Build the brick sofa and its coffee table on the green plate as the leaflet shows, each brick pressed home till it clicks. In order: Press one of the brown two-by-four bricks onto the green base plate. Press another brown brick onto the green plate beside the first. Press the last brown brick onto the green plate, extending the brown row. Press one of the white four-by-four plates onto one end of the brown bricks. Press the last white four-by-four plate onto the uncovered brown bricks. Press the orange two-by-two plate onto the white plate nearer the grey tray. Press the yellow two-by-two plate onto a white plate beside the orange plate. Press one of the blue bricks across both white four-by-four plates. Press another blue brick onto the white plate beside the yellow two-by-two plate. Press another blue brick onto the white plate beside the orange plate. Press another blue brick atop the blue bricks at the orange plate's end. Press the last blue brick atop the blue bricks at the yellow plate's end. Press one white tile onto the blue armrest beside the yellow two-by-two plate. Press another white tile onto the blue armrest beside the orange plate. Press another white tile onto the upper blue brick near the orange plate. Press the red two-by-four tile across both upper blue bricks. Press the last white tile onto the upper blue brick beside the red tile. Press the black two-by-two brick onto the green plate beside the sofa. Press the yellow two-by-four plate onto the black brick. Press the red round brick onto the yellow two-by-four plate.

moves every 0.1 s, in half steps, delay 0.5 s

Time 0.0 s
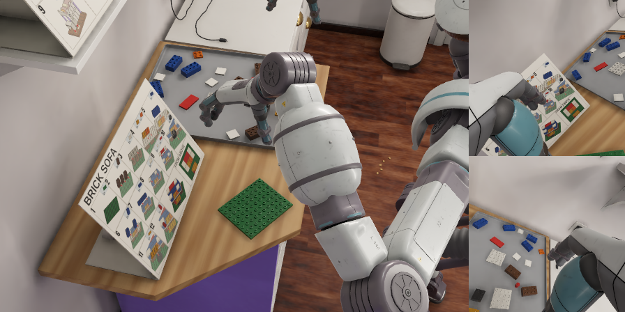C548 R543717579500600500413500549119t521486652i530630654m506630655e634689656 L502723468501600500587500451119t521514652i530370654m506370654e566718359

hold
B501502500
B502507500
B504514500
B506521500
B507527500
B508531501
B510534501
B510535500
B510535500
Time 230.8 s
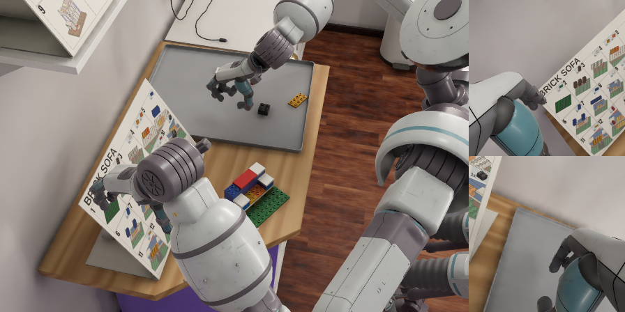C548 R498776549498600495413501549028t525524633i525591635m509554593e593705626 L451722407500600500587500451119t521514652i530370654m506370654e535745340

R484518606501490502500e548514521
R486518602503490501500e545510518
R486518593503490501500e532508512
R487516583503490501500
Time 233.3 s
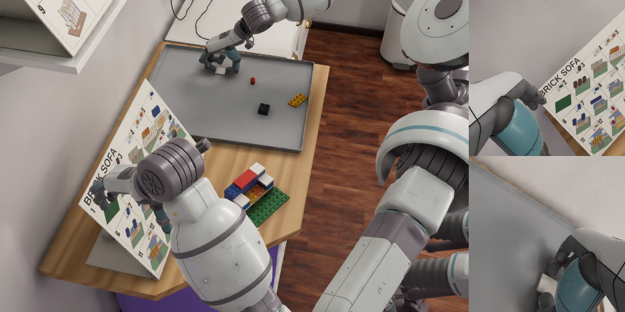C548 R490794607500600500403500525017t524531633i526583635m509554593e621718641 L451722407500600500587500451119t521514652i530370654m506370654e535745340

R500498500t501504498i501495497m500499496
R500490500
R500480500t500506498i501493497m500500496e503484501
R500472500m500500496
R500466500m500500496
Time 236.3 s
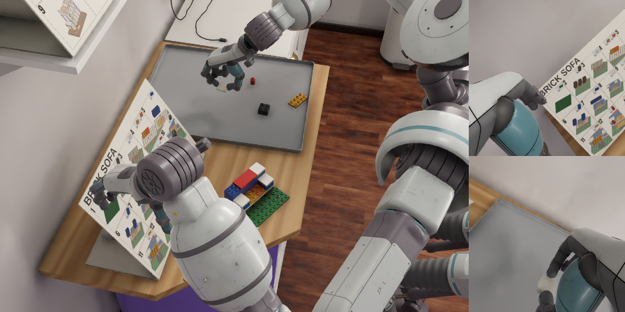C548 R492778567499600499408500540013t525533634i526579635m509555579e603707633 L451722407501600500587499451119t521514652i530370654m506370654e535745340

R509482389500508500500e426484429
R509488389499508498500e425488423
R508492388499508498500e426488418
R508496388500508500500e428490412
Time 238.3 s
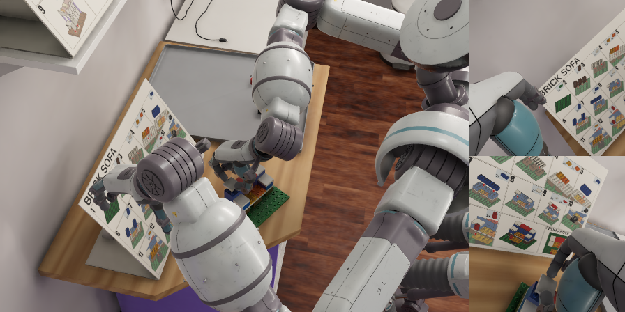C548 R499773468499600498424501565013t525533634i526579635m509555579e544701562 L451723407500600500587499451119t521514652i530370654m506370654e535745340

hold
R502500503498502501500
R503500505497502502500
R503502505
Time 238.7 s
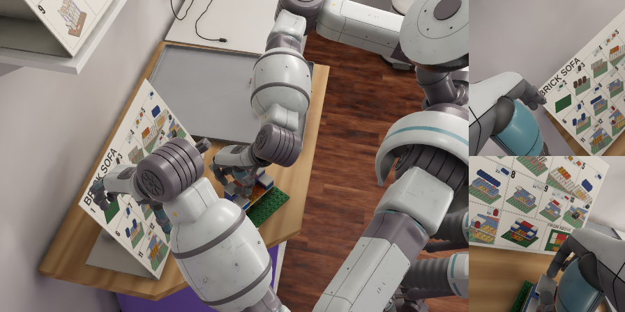C548 R499776467499600498426501568013t524533634i526579636m509555579e543703560 L451722407500600500587500451119t521514652i530370654m506370654e535745340

hold
R501504502
R500504500
R500504500
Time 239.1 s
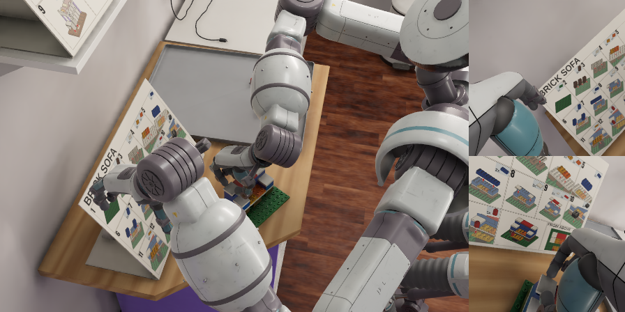C548 R499776467498600497427501568013t524534634i526579636m509555579e543703560 L451723407500600500587500451119t521514652i530370654m506370654e535745340

R501504502
hold
hold
hold
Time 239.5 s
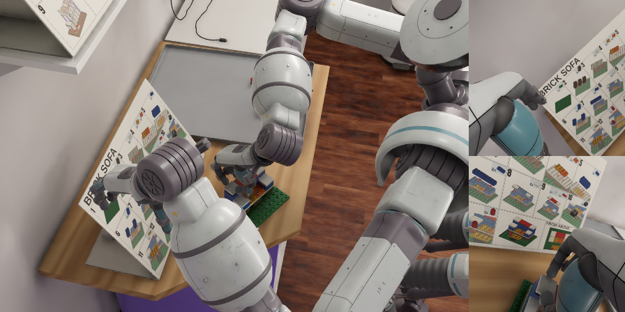C548 R499776468498600496427501569013t524534634i526579636m509555579e544704561 L451722407500600500587500451119t521514652i530370654m506370654e535745340

R501508502t501510496i502489495m500500501
R501514502t501516493i503483492
R500520500t502518492i504481491
R500524500e497528502
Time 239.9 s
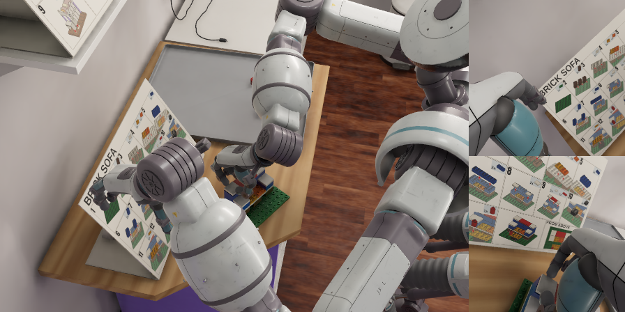C548 R499777468498600496427501569013t524534634i526579636m509555579e544704561 L451722407500600500587500451119t521514652i530370654m506370654e535745340

R500526500i503481491m500500499e496542505
R499526498e496546505
R499526498
hold
hold
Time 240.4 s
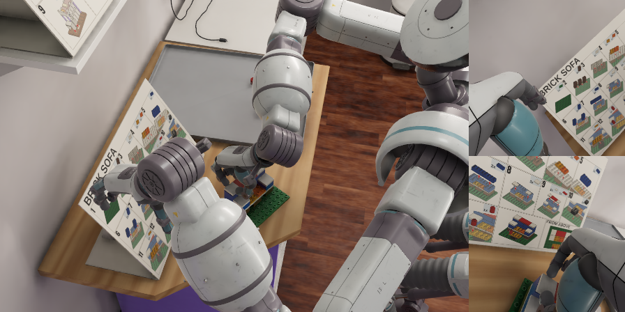C548 R499778468497600496427501569013t524534634i527579636m509555580e543705561 L452722407500600500587500451119t521514652i530370654m506370654e535745340

R500512500t502514495i502485494
R500504500t500505498i500495498
R500500500t500499500i500501500
R500498500
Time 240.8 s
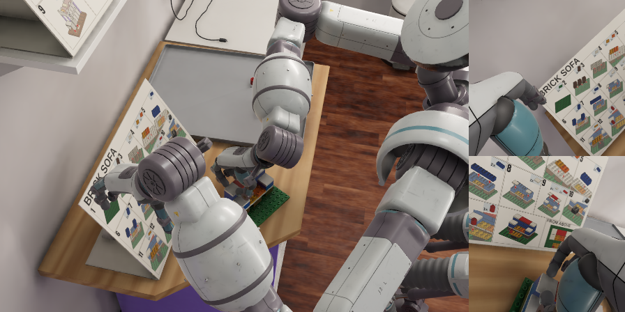C548 R499779468497600496427501569013t524534633i527580635m509555579e543711562 L452722407500600500587500451119t521514652i530370654m506370654e535745340

R501490502t500498500i500501500
R502484503i500502500
R502478512500490500500t500497500i499505500m500499503
R505476525500480500500t500494500i498508500m500500507
R509476541500470500500t500492501i498509500m500501509
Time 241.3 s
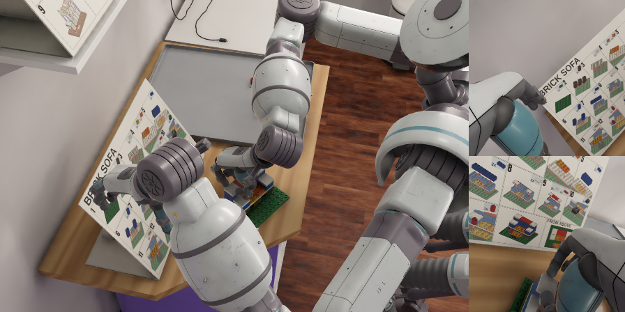C548 R499779468498600496427501569013t524534634i527580635m509555579e543711562 L451723407500600500587500451119t521514652i530370654m506370654e535745340

R512482550500464500500t501494500m500500508e536476581
R515488560498460501500t500498500m500500506
R517494566498460501500m500499505
R518498573500460500500
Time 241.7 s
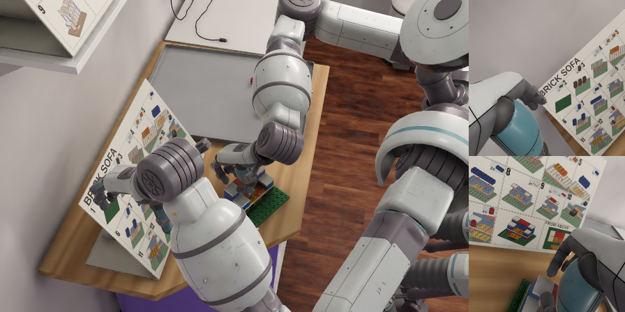C548 R500776469498600496426501567017t524532633i527582635m509555579e544709564 L451723407500600500587500451119t521514652i530370654m506370654e535745340

R518500573500460500500e567500602
R518500573498460501500e575504605
R518500573498460501500e580510602
R519500574500460500500e583514595
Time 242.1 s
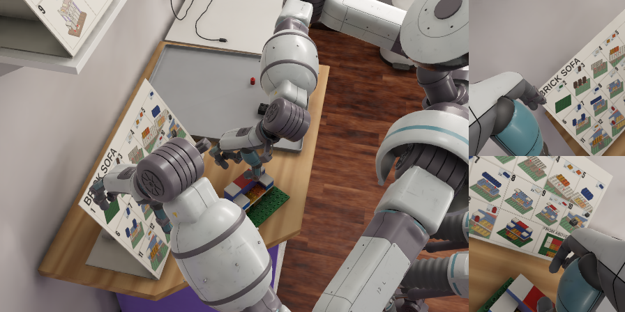C548 R502772478498600496412500547028t524524634i525591635m509555589e551705580 L451722407500600500587500451119t521514652i530370654m506370654e535745340

R516498574500460500500e588508586
R518502573499460498500e590514582
R518502573497460499500e592514574
R518510573497462499500e591518568
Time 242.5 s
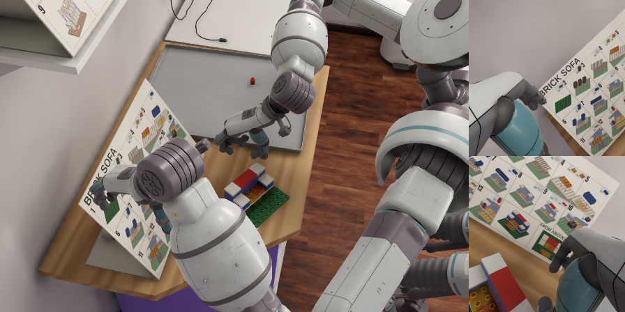C548 R506772493499600497402500519027t524525634i525591635m509554592e564705601 L451723407500600500587500451119t521514652i530370654m506370654e535745340

R513506573498462501500e588512558
R517518571500460500500e585516553
R517518571500460500500
R517518571500460500500
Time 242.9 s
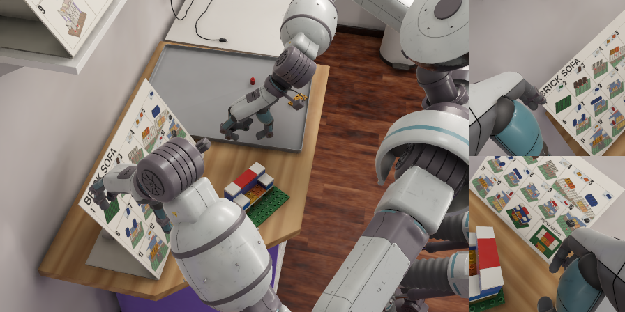C548 R510771508499600497401499490027t524525634i525591635m509554592e582707619 L451722407500600500587500451119t521514652i530370654m506370654e535745340

R517522571500460500500
R516520569500460500500
R516522569501460497500
R516520569502460499500e544524517
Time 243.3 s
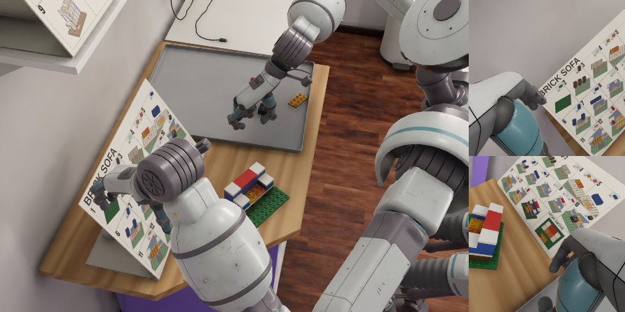C548 R514774523500600497408499462027t524525634i525591635m509554592e600711632 L451723407500600500587500451119t521514652i530370654m506370654e535745340

R515520567502460499500e537522513
R515520558502460499500e525524509
R512518550502462499500e514526504
R511522540501464497500e503526501
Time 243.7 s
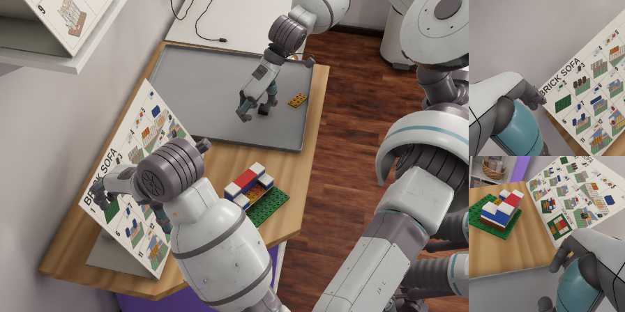C548 R518778538500600498422498437027t524525634i525591635m509554592e615715639 L451723407500600500587500451119t521514652i530370654m506370654e535745340

R506520531502466499500e497522499
R504522519502472499500e489518497
R502518508502480499500e486512496
R501514502501490497500
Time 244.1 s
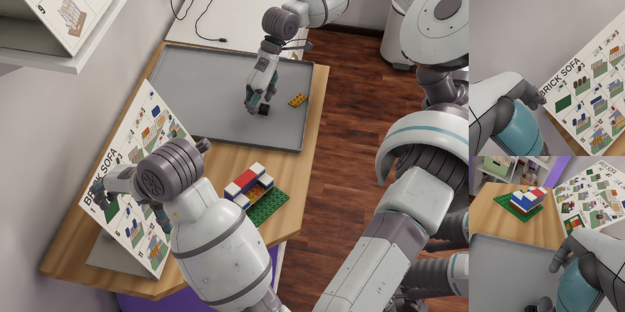C548 R521782551499600499444499417027t524525634i525591635m509554592e624720642 L451722407500600500587500451119t521514652i530370654m506370654e535745340

R498506501
hold
hold
hold
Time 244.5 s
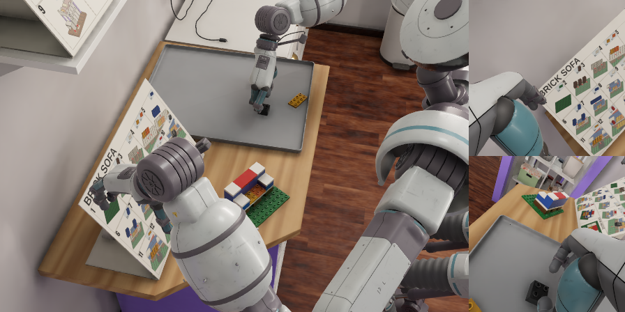C548 R523786558499600500465499406027t524525634i525591635m509554592e624725642 L451722407500600500587500451119t521514652i530370654m506370654e535745340

R501516497t500504500i500496500
R501528497500498500500t501506500i501495500
R502528499i501495500
R500516500i501495500
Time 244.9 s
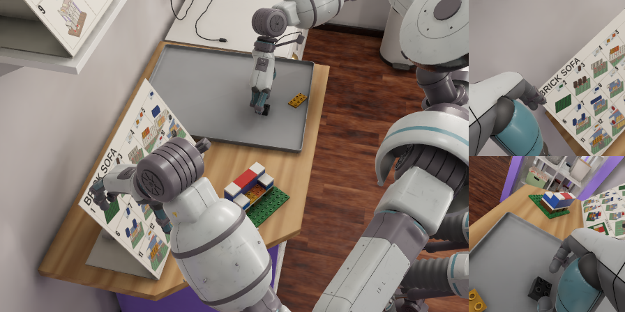C548 R523788558500600500469500405027t524525634i525591635m509554592e623726642 L451722407500600500587500451119t521514652i530370654m506370654e535745340

Rt500502500i501495500
Ri500495500
R500500500t499502500i500495500
Rt499503500i500495500
Rt500501499i500498499
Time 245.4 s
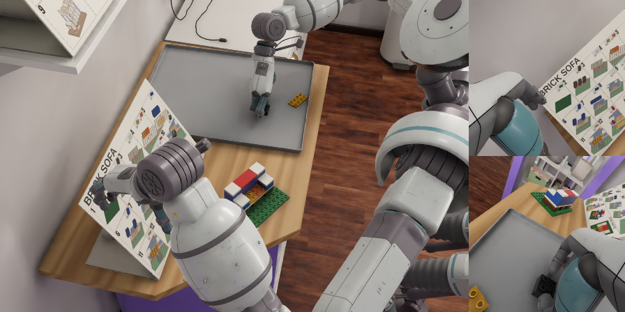C548 R523792558500600500470500405020t524530634i525587635m509554592e623728641 L451723407500600500587500451119t521514652i530370654m506370654e535745340

Rt501504498i501495498m500500498
Rt501508496i501492495m500499496
R500500500t501510497i502491496
R500494500t501510497i502489496m500500496
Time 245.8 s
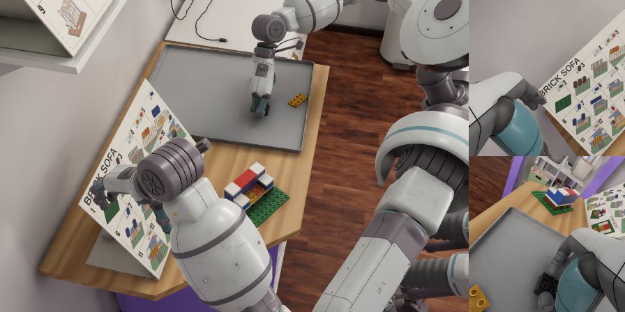C548 R523793558500600500470500405016t524532634i526581636m509554592e623729641 L451722407500600500587500451119t521514652i530370654m506370654e535745340

R500488500m500500496
R500480500m500500496
R500474500m500500496e500482500
R500470500
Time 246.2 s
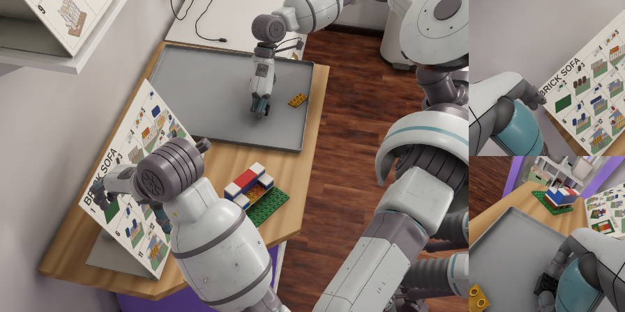C548 R523793558500600500470500405013t525533633i526580635m509554591e623729641 L451723407500600500587500451119t521514652i530370654m506370654e535745340

R500468500m500500496
R502474499
R500482500
R500492500m500501498
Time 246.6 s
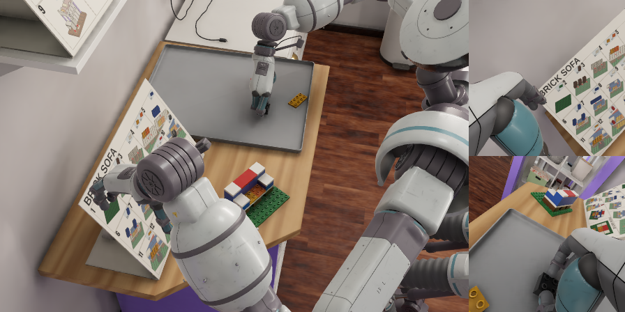C548 R523791558500600500470500405013t525533634i526579636m509554586e623728641 L451723407500600500587500451119t521514652i530370654m506370654e535745340

hold
hold
hold
R501498493500502500500
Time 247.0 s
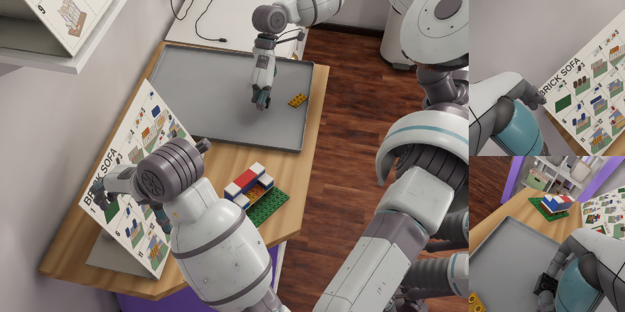C548 R523784558500600500470500405013t525533634i526579636m509554581e623725642 L451723407500600500587500451119t521514652i530370654m506370654e535745340

R500494484500504500500
R498492469500508500500
R499490453500510500500e481484495
R499486436500510500500e472478491
R499482425500508500500e463476487
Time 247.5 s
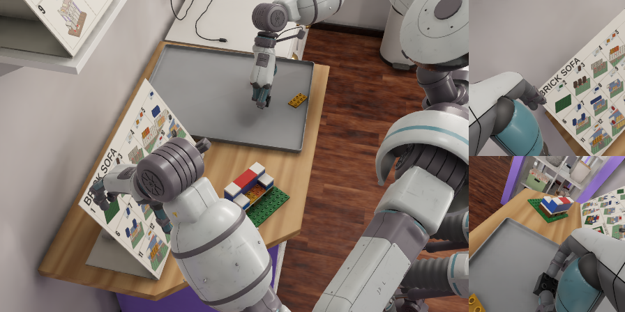C548 R523783558500600500470500405013t525533634i526579636m509555579e623724642 L451723407500600500587500451119t521514652i530370654m506370654e535745340

R498474411500508500500e450474480
R500472402500510500500e443470477
R498468395500510500500e439464473
R499468393500510500500e433466467
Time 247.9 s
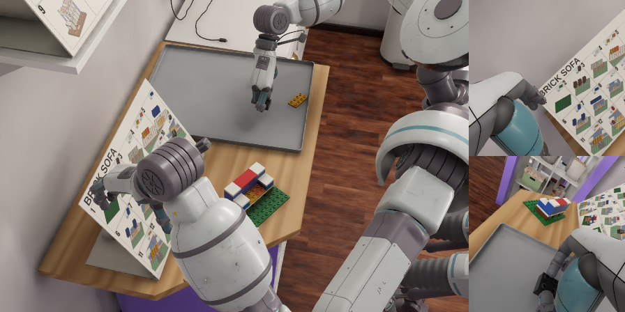C548 R523782552500600500465500406013t525533634i526579636m509555579e621723641 L451722407500600500587500451119t521514652i530370654m506370654e535745340

R499470388498510501500e429460460
R501478387498510501500
R498484386499510503500
R498494386498510501500e419470438
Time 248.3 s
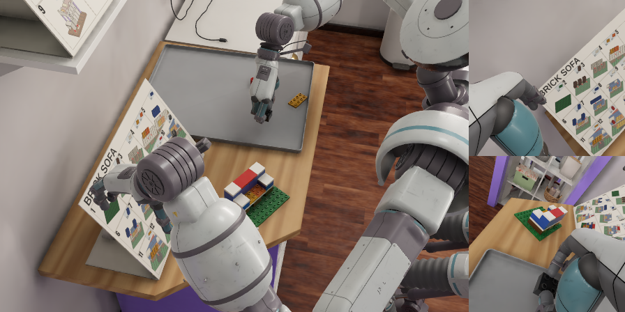C548 R523777534501600501459501409013t525533634i526579636m509555579e610717637 L451723407500600500587499451119t521514652i530370654m506370654e535745340

R497500385498508501500
R498500386498508501500
R500504385500510500500e417482423
R497504389501510502500e422482415
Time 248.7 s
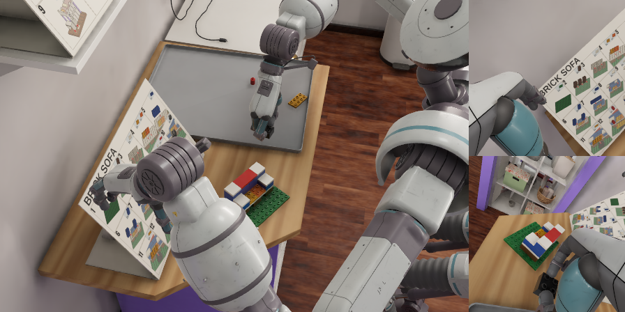C548 R522771511501600501452501412013t525533634i526579636m509555579e595709628 L451722407501600500587499451119t521514652i530370654m506370654e535745340

R500518399499510503500e432494419
R499526413499510503500
R501550444498510501500
R499560473498510501500
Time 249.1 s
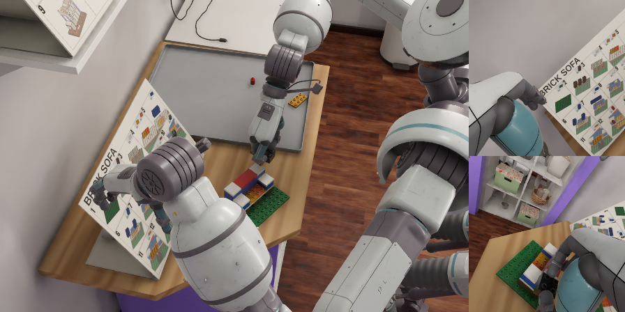C548 R522771487501600501447501415013t525533634i526579636m509555579e577703614 L451723407501600500587499451119t521514652i530370654m506370654e535745340

R499560494498510501500e487542493
R498550501498510501500e493530495
R500536500500510500500e495526498
R500526500500508500500e495524496
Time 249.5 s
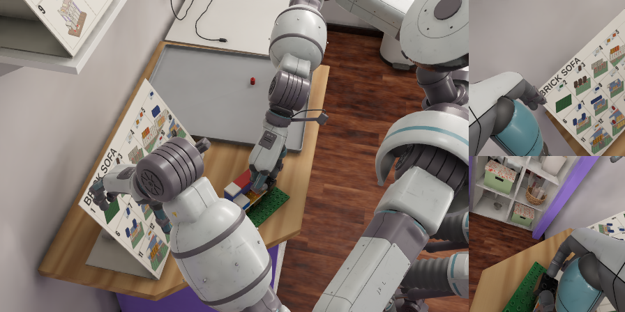C548 R521774466501600501441502420013t525533634i526579636m509555579e562701597 L451722407501600500587499451119t521514652i530370654m506370654e535745340

R500520500500506500500e497518499
R500512500501504502500
R500506500
R500504500
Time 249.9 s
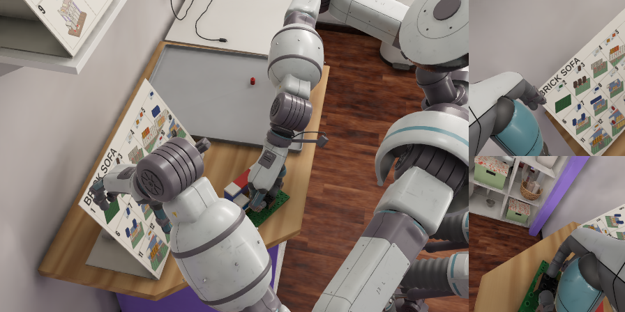C548 R521785463501600500435501424013t525533634i526579636m509555579e558709594 L451723407501600500587499451119t521514652i530370654m506370654e535745340

hold
hold
hold
R502502499
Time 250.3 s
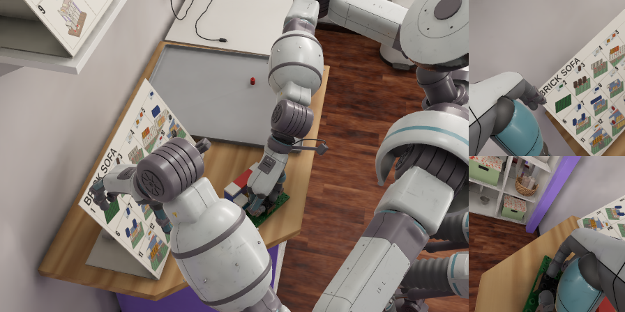C548 R521790463501600500431501427013t525533634i526579636m509555579e558712593 L451722407500600500587500451119t521514652i530370654m506370654e535745340

R502506499499500498500
R502508499
R501506502
R500504500
hold
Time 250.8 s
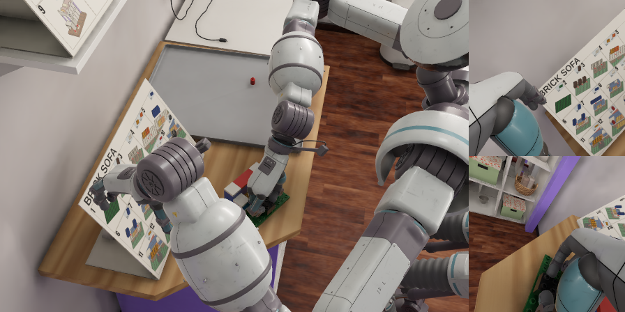C548 R521790463501600501431501427013t525533634i526579636m509555579e558712593 L451723407500600500587500451119t521514652i530370654m506370654e535745340

hold
R498504501
hold
hold
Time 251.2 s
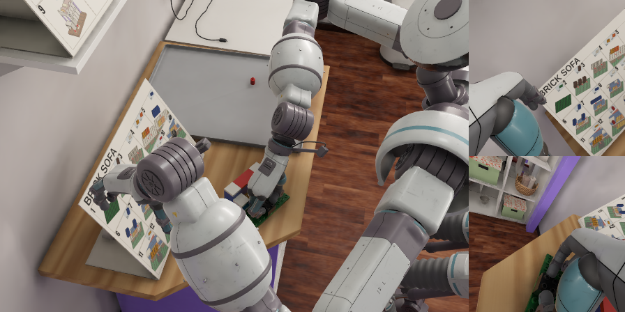C548 R521791462502600500431501427013t525534634i526579636m509555579e557714593 L451723407500600500587500451119t521514652i530370654m506370654e535745340

R497502499t501515494i502485493m500501500
Rt501517492i503483491
R497502499t502519492i504481491
R497504499
R499508498m500500499
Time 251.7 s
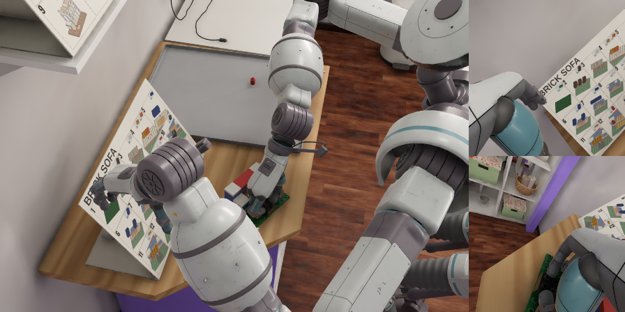C548 R521792463502600500431501427013t525534634i526579636m509555579e558714593 L451722407500600500587500451119t521514652i530370654m506370654e535745340

R502512499
R502520499
R500524500
R500522500
R500524500
hold
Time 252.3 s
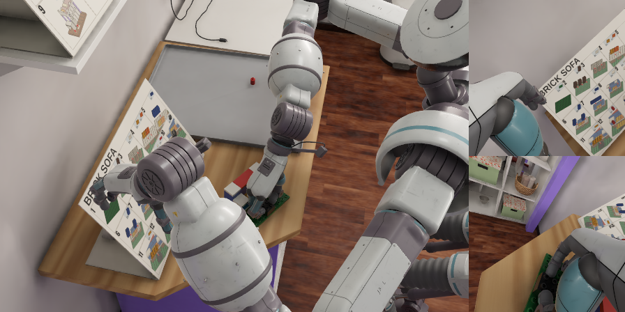C548 R521792463501600500431501428013t526533634i528579636m509556579e557714593 L452722407500600500587500451119t521514652i530370654m506370654e535745340

hold
R499514498t500514495i501485494
R499504498t500505498i500495498
R500500500t500499500i501500500e500494500
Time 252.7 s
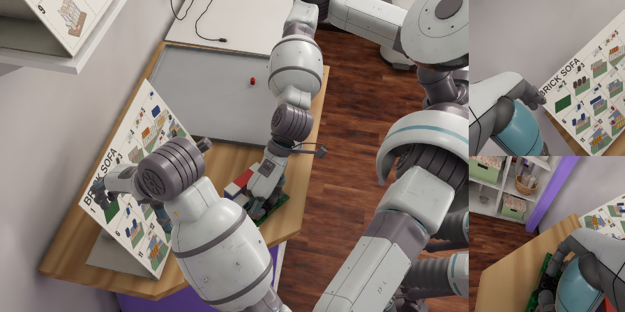C548 R521793463501600500431501428013t526534633i528579636m509556578e557715593 L452722407500600500587500451119t521514652i530370654m506370654e535745340

R500496500i500501500e500490500
R500486500t500498500i500501500e501486497
R499474498i500501500e502480499
R500458500t500497500i500503500e503472498
R502448499t500494501i499508500m500499504e505464502
